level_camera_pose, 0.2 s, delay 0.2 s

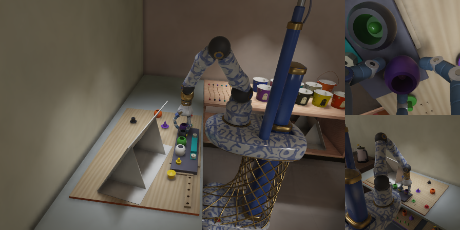R 109 725 1220, -1 100 0, -44 0 90, 57, tips 0 -37 146, 32 18 146, -31 17 147. Base. Camera 787, 3 47 88, 100 -6 0
R527681555499600500456500590057t500500500i500500500m500500500 B500500500

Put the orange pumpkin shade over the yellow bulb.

R527676555499600500454500589060t500499500i501501500m498501500
